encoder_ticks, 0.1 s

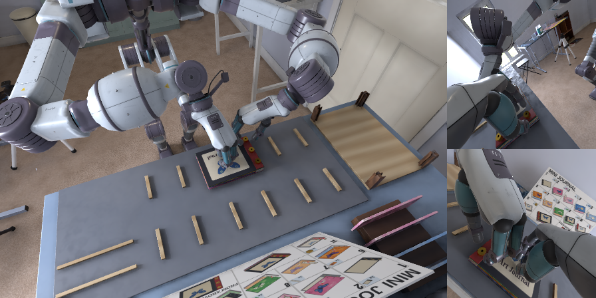R joints 112 27 -78 112 45 -91 74, 729 59 849, -1 0 -100, 100 10 -1, 6, tips 21 46 152, 33 73 154, 9 72 154. L joints 102 50 -61 97 116 -78 -61, 704 156 861, -3 -16 -99, 21 97 -16, 30, tips 21 -33 153, 33 -83 155, 9 -84 154. Torso joints 292. Base. Camera 1129 -100 1449, -56 23 -80, 41 91 -3
3320,2359,1164,3325,2562,1017,2887,6,21,46,152,33,73,154,9,72,154,3206,2617,1355,3147,3368,1158,1357,30,21,-33,153,33,-83,155,9,-84,154,292,0,0,2048

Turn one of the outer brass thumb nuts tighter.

3337,2362,1179,3336,2583,998,2884,48,21,23,154,33,93,154,10,93,154,3222,2625,1366,3158,3373,1149,1386,49,21,-23,153,33,-93,155,9,-93,154,292,0,0,2048
